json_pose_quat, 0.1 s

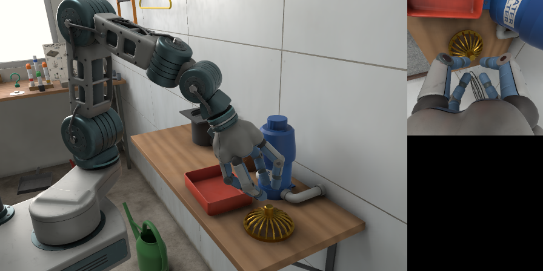R 391 -278 106, 30 -37 -88, 43 -77 47, 35, tips 0 -27 157, 27 0 157, 0 27 157, -26 0 158. Base. Camera -103 -670 484, 60 70 -38, 75 -66 -4
{"arm": {"position": [0.391, -0.278, 0.106], "rotation": [0.224, 0.935, 0.256, 0.099], "gripper": 0.035, "thumb": [0.000, -0.027, 0.157], "index": [0.027, 0.000, 0.157], "middle": [0.000, 0.027, 0.157], "ring": [-0.026, 0.000, 0.158]}, "base": [0.000, 0.000, 0.000]}

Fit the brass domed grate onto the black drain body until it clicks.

{"arm": {"position": [0.392, -0.279, 0.100], "rotation": [0.198, 0.942, 0.258, 0.087], "index": [0.026, 0.000, 0.157]}}
